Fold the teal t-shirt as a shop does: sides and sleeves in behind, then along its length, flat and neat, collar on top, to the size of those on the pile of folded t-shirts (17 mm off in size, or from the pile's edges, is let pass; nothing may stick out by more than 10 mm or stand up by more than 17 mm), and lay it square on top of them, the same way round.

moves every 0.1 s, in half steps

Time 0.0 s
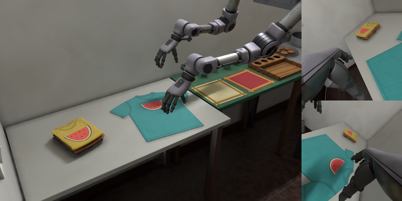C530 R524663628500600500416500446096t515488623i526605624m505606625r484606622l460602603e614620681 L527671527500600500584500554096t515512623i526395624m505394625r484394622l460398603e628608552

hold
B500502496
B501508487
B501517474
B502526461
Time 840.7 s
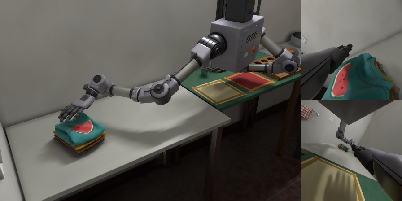C530 R603704655453580461425441470029t555604574i530643597m505654602r480644598l456622585e712675648 L407695531478592468551538577029t556396575i530357597m505347602r480355598l456378585e511669551

L502524494500500504500
L502522494502502504500
L502520494502502504500
L502518494
L502518496502500502500
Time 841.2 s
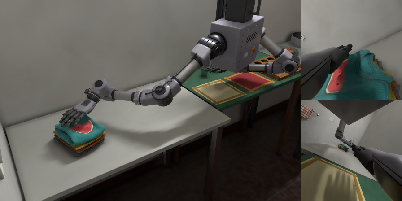C530 R603704655453580461425441470029t555604574i530643597m505654602r480644598l456622585e712675648 L407701529475592470550539577029t556396575i530357597m505347602r480355598l456378585e513670549

L502516498502502502500
L502510496500502502500
hold
hold
hold
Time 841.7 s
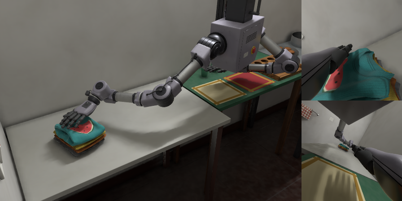C530 R603704655453580461425441470029t555604574i530643597m505654602r480644598l456622585e712675648 L408702529474592470550539577029t556396575i530357597m505347602r480355598l456378585e514670548

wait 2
L500504500
L500508500
L500512502
L500512500
L500512500
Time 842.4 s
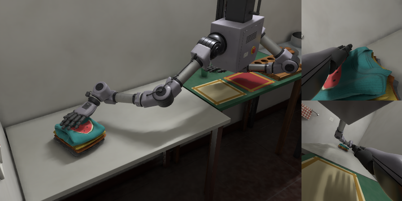C530 R603704655453580461425441470029t555604574i530643597m505654602r480644598l456622585e712675648 L408704529474592470551539577029t556396575i530357597m505347602r480355598l456378585e514671549

L500514500
L500516500
L500516500
L500514500
L500514500
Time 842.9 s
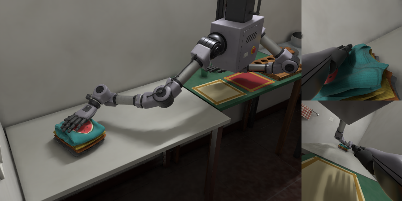C530 R603704655453580461425441470029t555604574i530643597m505654602r480644598l456622585e712675648 L408708529474592470550539577029t556396575i530357597m505347602r480355598l456378585e515673551

L500514500
L500514500
L500514500
L500512500
L500512500
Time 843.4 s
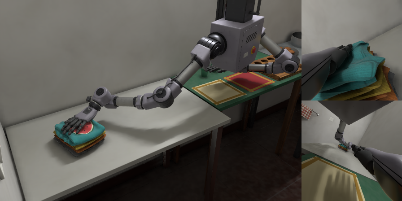C530 R603704655453580461425441470029t555604574i530643597m505654602r480644598l456622585e712675648 L407712529474592470550539577030t556396575i530357597m505347602r480355597l456378585e515675552

L500510500
hold
hold
hold
L500504500
hold
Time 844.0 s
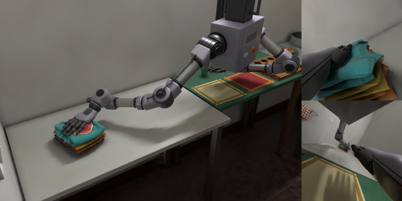C530 R603704655453580461425441470029t555604574i530643597m505654602r480644598l456622585e712675648 L407713529474592470550539577030t556396575i530357596m505347602r480355597l456378585e515676553

L500506502r500501501
L500506502
L502506500
L502506500
Li500500501
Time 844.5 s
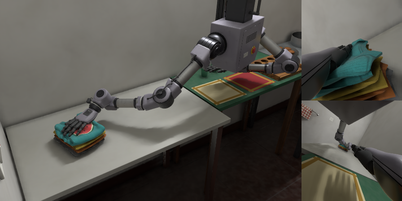C530 R603704655453580461425441470029t555604574i530643597m505654602r480644598l456622585e712675648 L407714529474592470551540577030t556396575i530357596m505347601r480355597l456378585e515676554

hold
Lt500499500r500502502l500501501
Lm500500501
hold
Lt496498500r500502502
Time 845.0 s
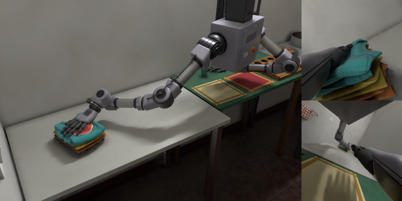C530 R603704655453580461425441470029t555604574i530643597m505654602r480644598l456622585e712675648 L407714529474592470551540577030t556396574i530356597m505346601r480355597l456378585e515676554

Lt494497500
Lt499499500i500501501m500501501
Lt504501500
Lm500501500
Lt501501500r500501502
hold
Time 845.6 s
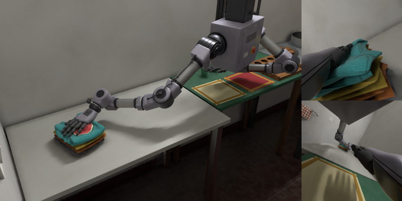C530 R603704655453579461425441470029t555604574i530643597m505654602r480644598l456622585e712675648 L407714529474592470551540577030t557397574i530357597m505347602r480355597l456378585e515676554

Lr500502503
Lt497499500
Li500500499
Lt499500500
hold
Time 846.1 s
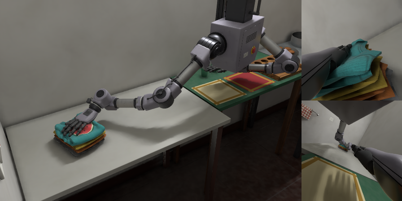C530 R603704655453580461425441470029t555604574i530643597m505654602r480644598l456622585e712675648 L407714529474592470551540577029t554396574i530357596m505347602r480355598l456378585e515676554

Lt501501500
Lt500501500i500500501
Lt499500500
hold
Lt500499500
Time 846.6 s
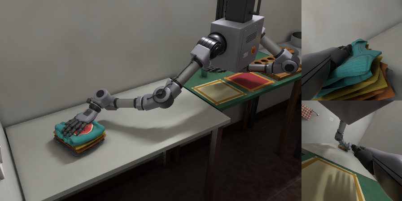C530 R603704655453580461425441470029t555604574i530643597m505654602r480644598l456622585e712675648 L407714529474592470551540577030t554396574i530356597m505347602r480355598l456378585e515676554

Lr500502502
hold
Lt502501500m500499500r500502501
hold
Lm500500501
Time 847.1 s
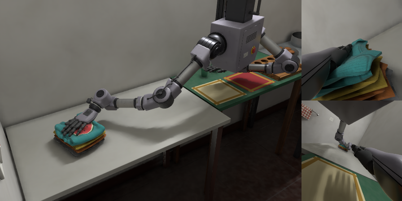C530 R603704655453580461425441470029t555604574i530643597m505654602r480644598l456622585e712675648 L407714529474592470551540577031t556397574i530357597m505345601r480356597l456378585e515676554

Lt501500500i500501500l500500501
Lt500499501
L500496500m500501500
L500490500r500502502l500500499
L500482500l500499499
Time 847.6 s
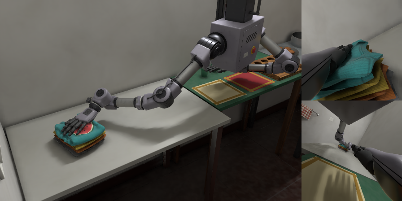C530 R603704655453580461425441470029t555604574i530643597m505654602r480644598l456622585e712675648 L407713529474592470550539577029t556396575i530357597m505347602r480357598l456378586e515676553

L500480500r500501502
L500478500l500499499
L500476500r500499499l500499498
L500474500
L500476502
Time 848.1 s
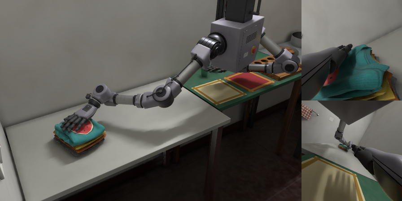C530 R603704655453580461425441470029t555604574i530643597m505654602r480644598l456622585e712675648 L407707529474592470550539577029t556396575i530357597m505347601r480356598l456378586e515673550

L498476506r500499499l500499499
L497476508
L493478512
L493478514l500499498
L493480516
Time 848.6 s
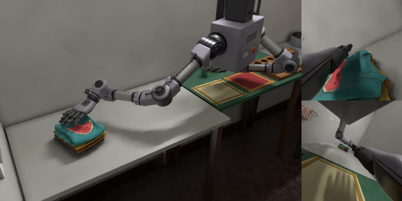C530 R603704655453580461425441470029t555604574i530643597m505654602r480644598l456622585e712675648 L406701532474592470550539577029t556396575i530357597m505347601r480355597l456378586e513671551

L493482516
L491484517l500499499
L491484517
L491486517l500498498
L493490514l500498498
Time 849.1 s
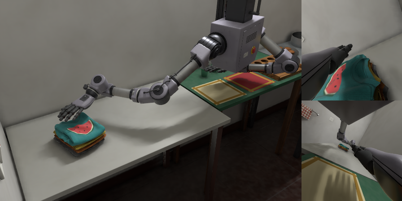C530 R603704655453580461425441470029t555604574i530643597m505654602r480644598l456622585e712675648 L404697536474592470551539577029t556396575i530357597m505347601r480355597l456377585e510672555

L497494510
hold
hold
hold
L496496498
L494490498498504502500
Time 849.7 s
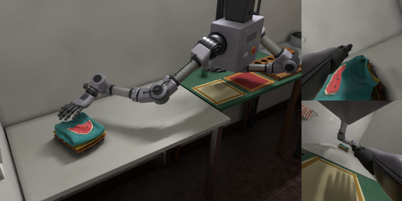C530 R603704655453580461425441470029t555604574i530643597m505654602r480644598l456622585e712675648 L404696537474592470550539577029t556396575i530357597m505347601r480355597l456377585e510672557

L492486499498506502500
L492484499496506502500
L488482499496506502500
L488480499498506502500
L488480499498508502500
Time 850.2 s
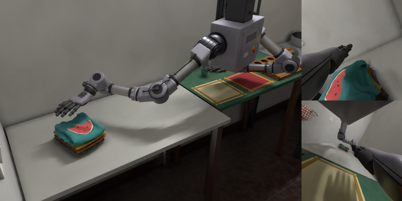C530 R603704655453580461425441470029t555604574i530643597m505654602r480644598l456622585e712675648 L401691537471591469554542573029t556396575i530357597m505347601r480355597l456377585e509670556

L488480497496508504500
L488480497496508504500
L486478499496508504500
L486478499496508502500
L486478499496508502500
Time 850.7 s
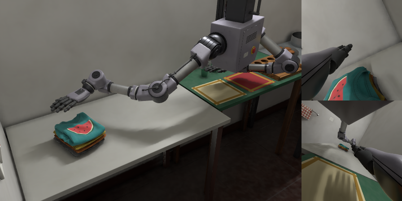C530 R603704655453580461425441470029t555604574i530643597m505654602r480644598l456622585e712675648 L397686536466589469558546568029t556396575i530357597m505347601r480355597l456377585e508668554

L488480497496508504500
L488480497496508504500
L490482499498506502500
L490482499498506502500
L490486499498506502500
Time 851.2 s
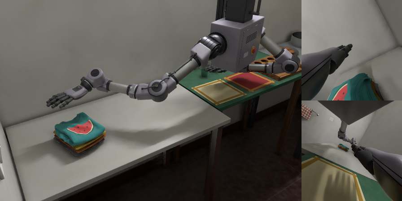C530 R603704655453580461425441470029t555604574i530643597m505654602r480644598l456622585e712675648 L394681536462587469561549563029t556396575i530357597m505347601r480355597l456377585e508666554

L492488499498504502500
hold
hold
L500500500
hold
Li500500501
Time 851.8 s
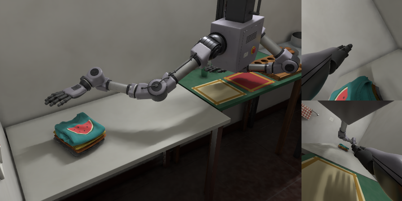C530 R603704655453580461425441470029t555604574i530643597m505654602r480644598l456622585e712675648 L393679535461587469561550561029t556396575i530357597m505347601r480355597l456377585e507666554

Lt510508504i499504506m500502503r500501502
Lt522533520i498514515m500513512r502522517l502509508
Lt514562538i497528523m500526519r507574519l509543520
Lt480585545i497530520m500539519r509599483l516576500
Lt442586530i498519511m500534512r506576454l514572469
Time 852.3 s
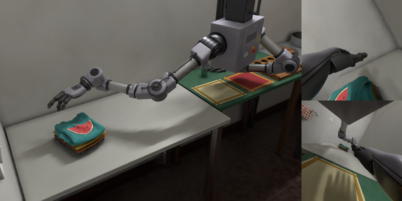C530 R603704655453580461425441470029t555604574i530643597m505654602r480644598l456622585e712675648 L393679535461587469561550561061t572454612i527383619m505373621r487429615l466423605e507666554

Lt446556512i499512505r502531452l507540456
Lt467530499
Lt488511497r500500492
Ll500500496
hold
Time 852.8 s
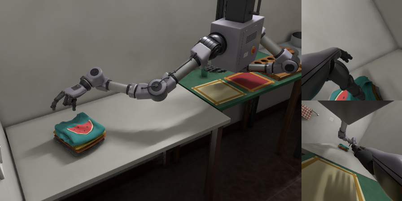C530 R603704655453580461425441470029t555604574i530643597m505654602r480644598l456622585e712675648 L393679535461586469561550561096t516512623i526394624m505394626r489460567l473463560e507666554

Lt499495502i499508502m500503500
Lt499491502i499512502m500507500
Lt499489501i499514501m500510500
Lt500490500i499511500m500511500
Lt500490500i499510500m500511500
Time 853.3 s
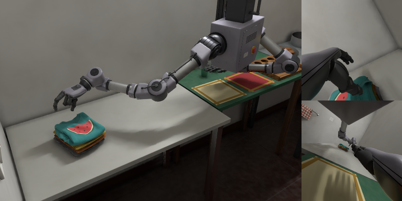C530 R603704655453580461425441470029t555604574i530643597m505654602r480644598l456622585e712675648 L393679535461586469561550561076t515499625i524411626m505406626r489460566l473463559e507666554

Lt500490500i499510500m500511500
Lt500489500i499510500m500511500
Lt500489500i499510500m500511500
Lt500490500i499511500m500511500
Lt500490500i499506500m500511500
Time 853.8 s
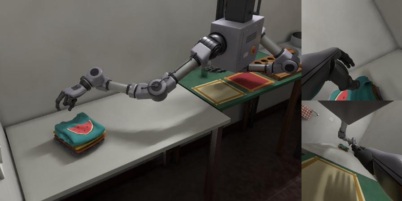C530 R603704655453580461425441470029t555604574i530643597m505654602r480644598l456622585e712675648 L393679535461586469561550561043t515484625i523428626m505423626r489460566l473463559e507666554

Lt500491500i499506500m500511500
Lt500497500m500506500
Lt500496500m500504500
Lt500497499i500503499m500502499
L500502500t500489497i500506498m500506498r500500498l500500499
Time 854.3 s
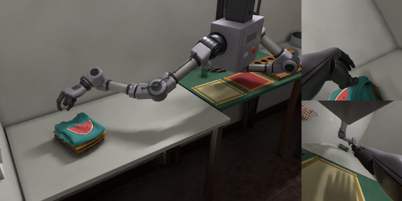C530 R603704655453580461425441470029t555604574i530643597m505654602r480644598l456622585e712675648 L393679535461586469561550561028t515475624i522433625m505433625r489460566l473463559e507666554

Lt500498500i500500499m500500499r500500499l500500501
Li500498501m500499501l500500501
L500502498i500497501m500497501r500500501
L498504498
L498504498
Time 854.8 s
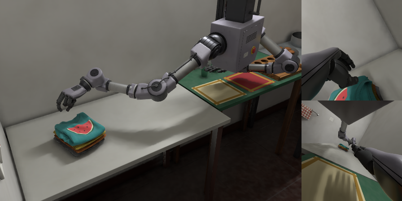C530 R603704655453580461425441470029t555604574i530643597m505654602r480644598l456622585e712675648 L393680535461587469561550561027t515474625i522432625m505432625r489460566l473463560e507666554

L498504500
L500506498
L498508498
L498508498
L498508498
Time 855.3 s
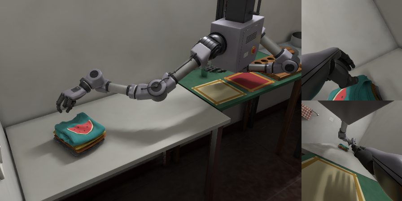C530 R603704655453580461425441470029t555604574i530643597m505654602r480644598l456622585e712675648 L392682535461587469561550561027t515474625i522432625m505432625r489460566l473463560e507667555

L498508498
L498512496
L498516496
L496518496
L496518498
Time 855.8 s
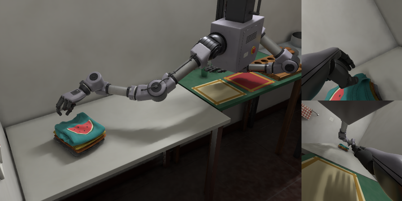C530 R603704655453580461425441470029t555604574i530643597m505654602r480644598l456622585e712675648 L392685534461587469561550561027t515474625i522432625m505432625r489460566l473463560e507668556

L496520498
L496520496
L496520496
L498520496
L498520496
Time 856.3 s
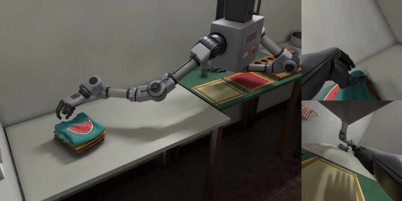C530 R603704655453580461425441470029t555604574i530643597m505654602r480644598l456622585e712675648 L391691533461587469561550561027t515474625i522432625m505432625r489460566l473463560e507669559

L498518496
L496512498
L498506498
hold
hold
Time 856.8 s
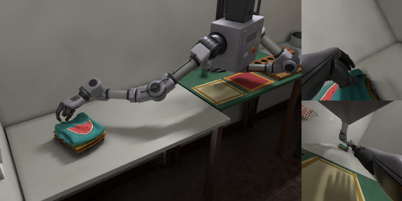C530 R603704655453580461425441470029t555604574i530643597m505654602r480644598l456622585e712675648 L390693533461587469561550561027t515474625i522432625m505432625r489460566l473463560e506670560

hold
L500504500
L498506500
L498510502
L498510502
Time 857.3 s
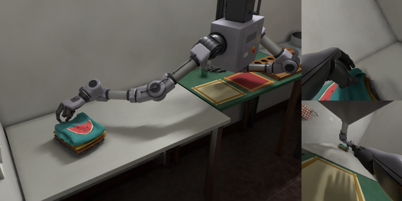C530 R603704655453580461425441470029t555604574i530643597m505654602r480644598l456622585e712675648 L390694533461587469561550561027t515474625i522432625m505432625r489460566l473463560e506670561

L498510500
L496508496
L496506496
L494504496
L494504496
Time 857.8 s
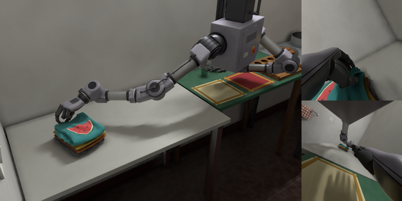C530 R603704655453580461425441470029t555604574i530643597m505654602r480644598l456622585e712675648 L389696532461587469561550561027t515474625i522432625m505432625r489460566l473463560e505671563

L494502494
L494502494
L493500492
L493500492
L491500493
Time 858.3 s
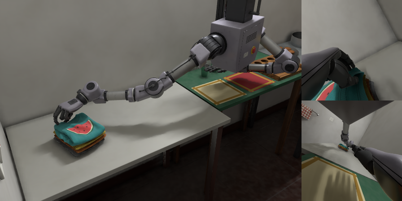C530 R603704655453580461425441470029t555604574i530643597m505654602r480644598l456622585e712675648 L387696530461587469561550561027t515474625i522432625m505432625r489460566l473463560e503669565

L491502493
L493500492
hold
hold
hold
Lt500495500i500503500m500503500
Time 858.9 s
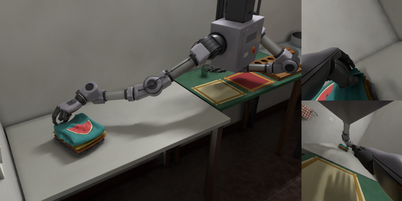C530 R603704655453580461425441470029t555604574i530643597m505654602r480644598l456622585e712675648 L386697529461587469561550561027t515474625i522433625m505432625r489460566l473463560e502668568

L502500500t500494500i500505500m500505500
L502502502t500494500
Lt500495500i500505500m500505500
L502502504t500495500i500505500m500505500
Lt500495500i500505500m500505500
